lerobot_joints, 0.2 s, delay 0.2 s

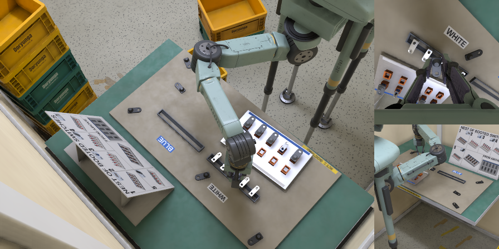R joints 35 104 -81 96 -76 97 31, 724 131 90, 1 0 -100, 53 -85 1, 22. Torso joints 619. Base. Camera 1084 375 1376, -27 -35 -90, -68 73 -8
{"j1.pos": 34.9, "j2.pos": 104.1, "j3.pos": -80.9, "j4.pos": 96.0, "j5.pos": -75.5, "j6.pos": 97.3, "j7.pos": 31.1, "grip.pos": 19, "t1.pos": 619.2, "forward.pos": 0.0, "left.pos": 0.0, "turn_left.pos": 0.0}

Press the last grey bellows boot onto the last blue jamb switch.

{"j1.pos": 37.8, "j2.pos": 106.3, "j3.pos": -78.1, "j4.pos": 110.3, "j5.pos": -70.5, "j6.pos": 95.2, "j7.pos": 56.4, "grip.pos": 10, "t1.pos": 617.1, "forward.pos": -0.1, "left.pos": -0.1, "turn_left.pos": 0.0}
